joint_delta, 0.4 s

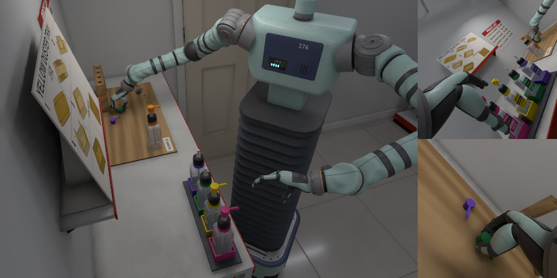R joints -27 46 31 71 67 -46 12, 167 -732 25, 0 0 -100, 71 -70 0, 17, tips 13 23 104, 18 53 105, 4 53 105. L joints 71 63 -92 98 6 23 56, 480 97 226, 20 -51 -84, -24 80 -54, 81, tips 13 10 103, 18 -85 105, 4 -89 105. Torso joints 401. Base. Camera 1042 192 879, -68 -34 -65, -46 89 1

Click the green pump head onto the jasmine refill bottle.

R470475510583437468602485t501509498i500494498m500497499 Lt500500500i500496499m500501500 B500500500
